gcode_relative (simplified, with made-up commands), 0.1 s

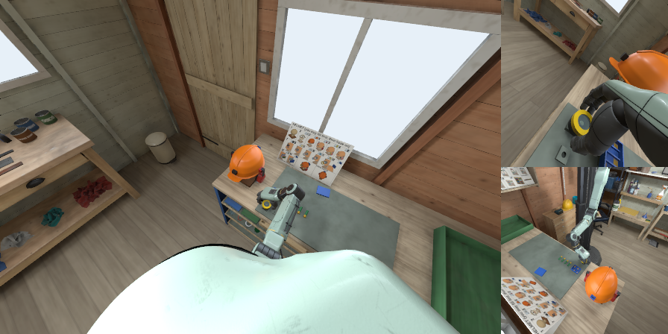R 394 -384 59, 0 0 -100, 94 35 0, 60, tips 20 16 149, 31 96 150, 8 96 150, -13 48 80. Base. Head -36 52. Camera 91 -45 980, 50 -36 -78, -59 -81 0

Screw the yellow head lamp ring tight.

G91 G1 X0.0 Y0.0 Z0.0 A-0.1 B0.0 C4.5 S46.5
M100 (thumb) 0.0 3.7 0.0
M100 (index) 0.0 -3.2 0.0
M100 (middle) 0.0 -3.7 0.0
